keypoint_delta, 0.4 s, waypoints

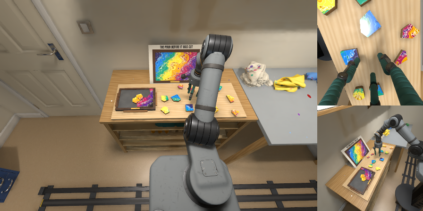R 237 725 602, -1 100 0, -51 -1 86, 58. Base. Camera 813, 0 82 58, 100 0 0

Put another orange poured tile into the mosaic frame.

R614500504481500492524500509 B500500500
